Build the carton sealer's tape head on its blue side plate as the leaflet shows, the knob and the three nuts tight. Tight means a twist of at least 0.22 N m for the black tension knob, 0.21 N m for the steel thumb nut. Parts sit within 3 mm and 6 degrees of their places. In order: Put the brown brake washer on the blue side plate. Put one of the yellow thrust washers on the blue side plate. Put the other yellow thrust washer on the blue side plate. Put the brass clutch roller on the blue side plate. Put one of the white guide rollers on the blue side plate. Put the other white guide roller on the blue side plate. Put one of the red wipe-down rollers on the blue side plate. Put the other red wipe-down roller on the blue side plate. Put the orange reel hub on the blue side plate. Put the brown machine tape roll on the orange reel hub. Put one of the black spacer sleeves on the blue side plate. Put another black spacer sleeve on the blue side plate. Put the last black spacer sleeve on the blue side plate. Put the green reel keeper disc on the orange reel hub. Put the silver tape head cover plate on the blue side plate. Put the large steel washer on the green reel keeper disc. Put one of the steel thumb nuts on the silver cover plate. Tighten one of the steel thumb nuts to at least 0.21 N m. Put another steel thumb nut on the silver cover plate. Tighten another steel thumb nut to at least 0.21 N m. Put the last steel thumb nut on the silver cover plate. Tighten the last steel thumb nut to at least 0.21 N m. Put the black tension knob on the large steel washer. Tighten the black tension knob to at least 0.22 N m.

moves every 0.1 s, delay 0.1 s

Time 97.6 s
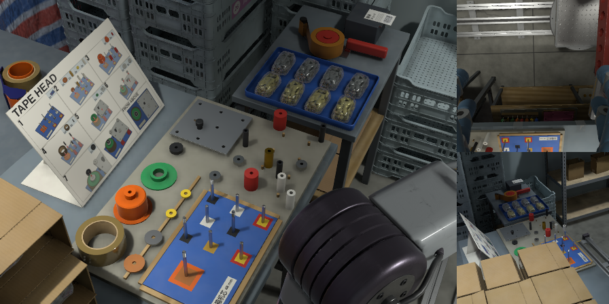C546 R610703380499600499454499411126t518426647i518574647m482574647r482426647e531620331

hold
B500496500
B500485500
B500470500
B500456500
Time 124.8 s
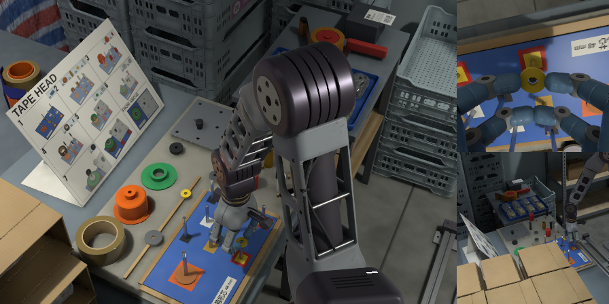C546 R505770444500600500440500420020t518483631i518518630m482506630r482494630e526625401

R500503500
hold
hold
hold
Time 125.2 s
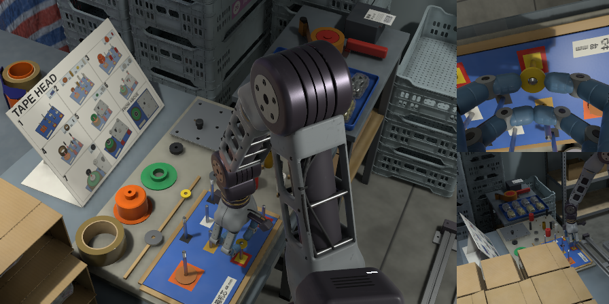C546 R505771444500600500440500420020t518483631i518518630m482506630r482494630e525626403

R500504500
R500510500
R500516500
R500519500
R500519500
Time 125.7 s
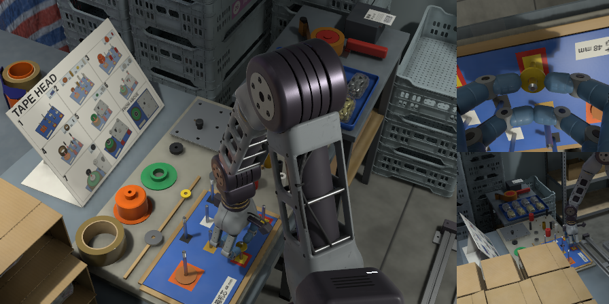C546 R505775444500600500440500420020t518483631i518518630m482506630r482494630e523627406

R500518500
R500515500
R500512500
R500508500
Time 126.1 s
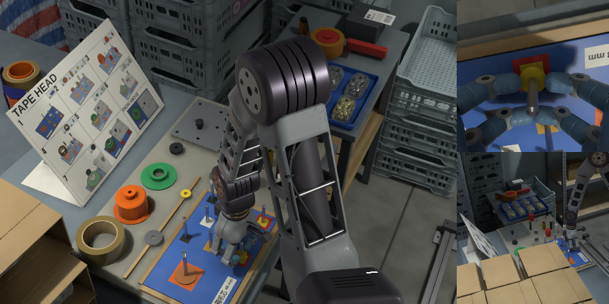C546 R505782444500600500440500420020t518483631i518518630m482506630r482494630e520631413

R500505500
hold
R500501500
hold
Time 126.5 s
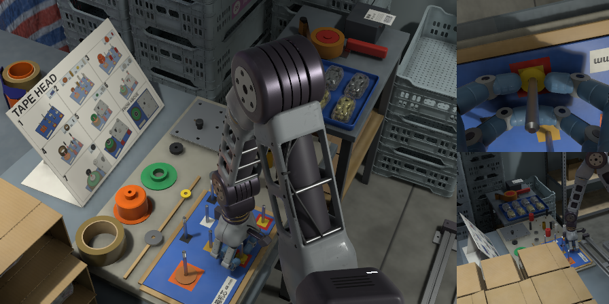C546 R505785444500600500440500420020t518483631i518518630m482506630r482494630e519633416

hold
Rt500503498i500495499m500497498r500503498
Rt500501499i500498499m500499499r500501499
Rt500499500i500501500m500501500r500499500
hold
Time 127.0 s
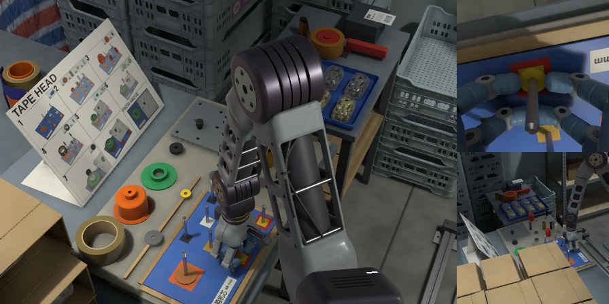C546 R505785444500600500440500420020t518482631i518518631m482507630r482494630e519633416

Rt500499500i500502500m500501500r500499500
Rt500497500i500504500m500505500r500494500
Rt500495500i500507500m500512500r500487500
Rt500492500i500510500m500516500r500485500
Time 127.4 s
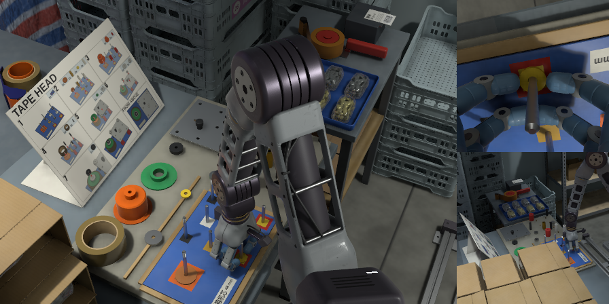C546 R505785444500600500440500420024t518480631i518521630m482509630r482490630e518633416

Rt500492501i500510500m500515500r500486500
Rt500496501i500506500m500509500
Ri500502500
Rt500501499i500499500
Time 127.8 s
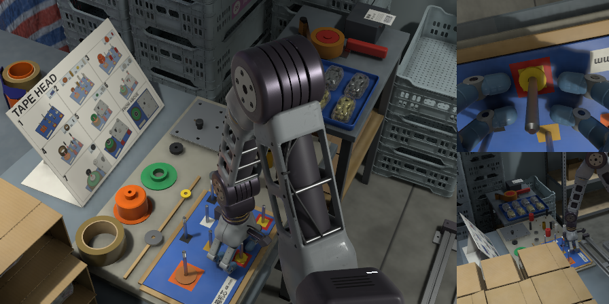C546 R505785444500600500440500420042t518473631i518531630m482525631r482475630e518633416

Ri500497500
Rt500501499i500497500
R500499500i500497500
Ri500497500
Ri500498500
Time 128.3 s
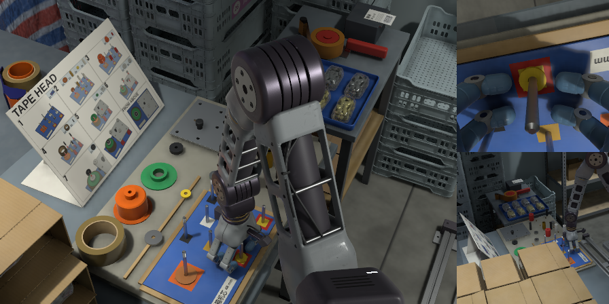C546 R505785444500600500440500420038t518474630i518528630m482526631r482474630e519633416

hold
R500499500
hold
R500498500
R500495500
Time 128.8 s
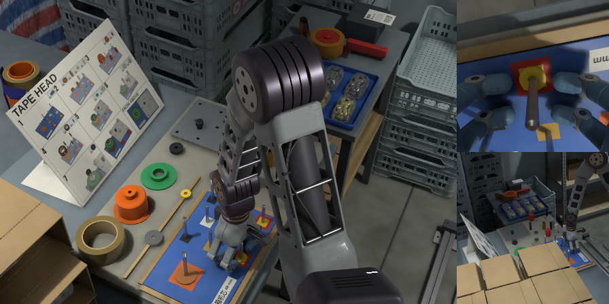C546 R505784444500600500440500420036t518474630i518526630m482526631r482474630e519632415

R500490500
R500481500
R500470500
R497458504
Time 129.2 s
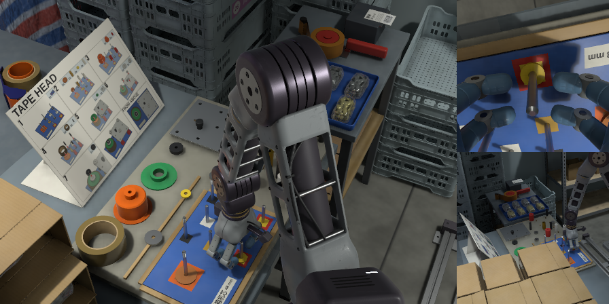C546 R505780444500600500440500420036t518474630i518526630m482526631r482474630e521630411

R492452511500499501500
R482460525499497500500
R472473538499496500500
R466487547499496500500
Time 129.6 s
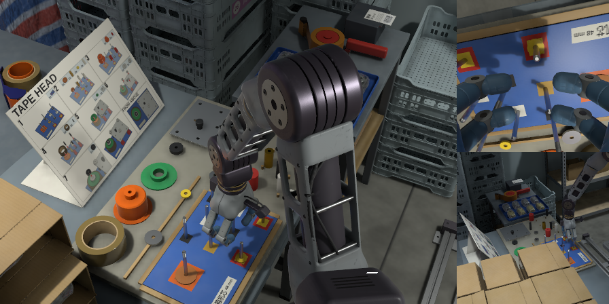C546 R501762449500600500441500419036t518474630i518526630m482526631r482474630e527624398

R465494549500496500500
R464503550500495500500
R464508548501495500500
R465517547501496500500
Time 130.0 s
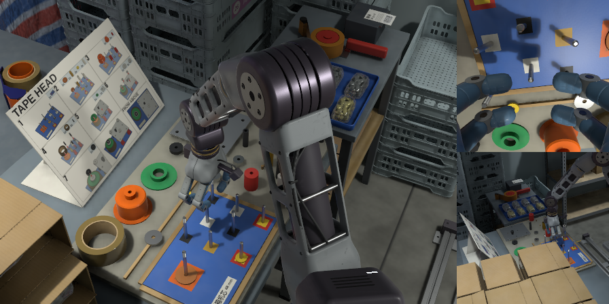C546 R487759469500600499447499415036t518474630i518526630m482526631r482474630e519630410

R468523544501496501500
R474530536500496501500
R481531526501497501500
R488529516501497500500
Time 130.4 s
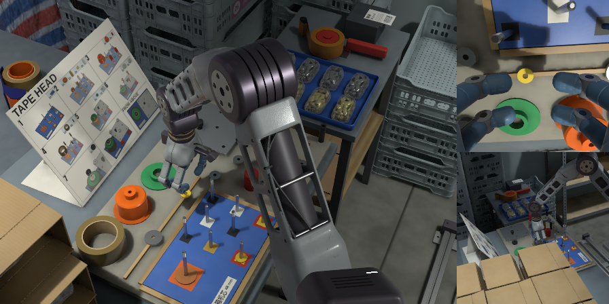C546 R474768487500600499452499412036t518474630i518526630m482526631r482474630e509642426

R494524509
R497517504
R499510501
R500505499
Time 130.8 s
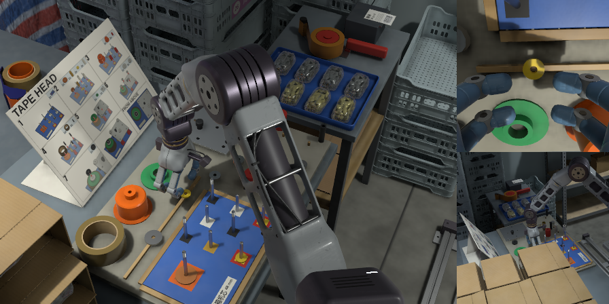C546 R471778492500600500454500411036t518474630i518526630m482526631r482474630e504649433

hold
R500500500
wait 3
R500501500
R500503500
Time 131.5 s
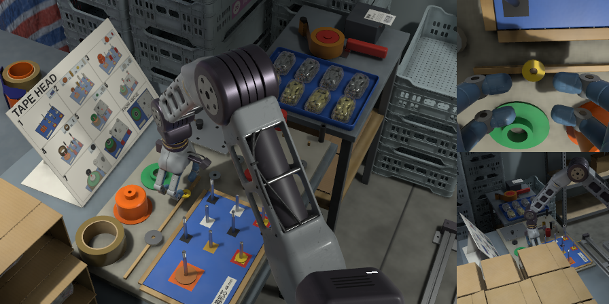C546 R471780491500600500454500411036t518474630i518526630m482526631r482474630e504650433

R500505499
R500505499
R499505500
R499505500
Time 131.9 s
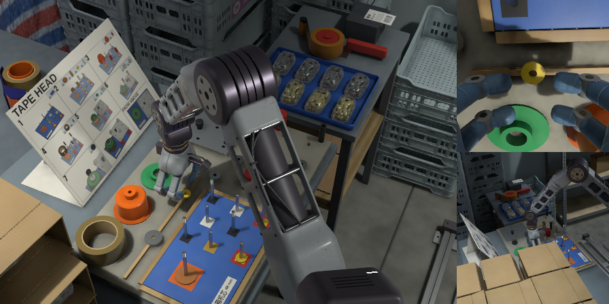C546 R471781491500600500454500411036t518474630i518526630m482526631r482474630e504650434

R500506500
R500506500
R500505500
R500505500
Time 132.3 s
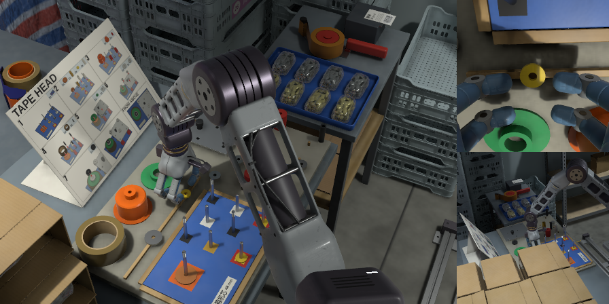C546 R471783491500600500454500411036t518474630i518526630m482526631r482474630e503652435

R500505500
R500505500
R500505500
R500505500
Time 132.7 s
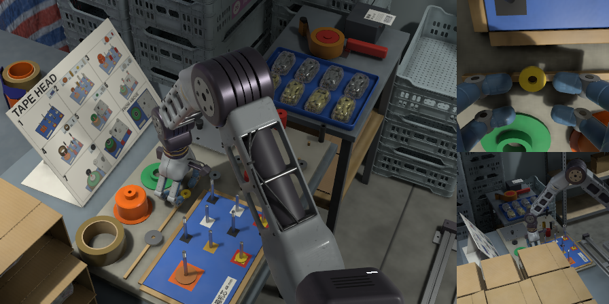C546 R470785491500600500454500411036t518474630i518526630m482526631r482474630e502653436

R500504500
R500500500
Rt500500501
Ri500501501
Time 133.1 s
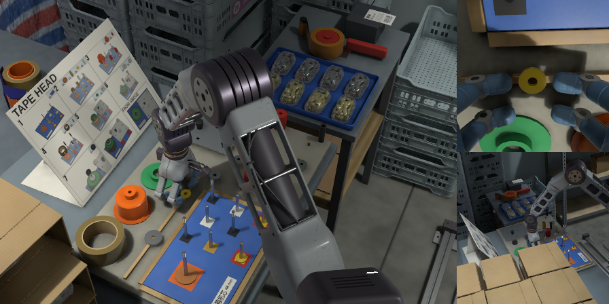C546 R470786491500600500454500411036t518474630i518526630m482526631r482474630e502653436

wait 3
Rt500503500i500497500m500497500r500503500
Rt500505500i500495500m500495500r500505500
hold
Rt500503500i500496500m500495500r500505500
Rt500502500i500496500m500495500r500505500
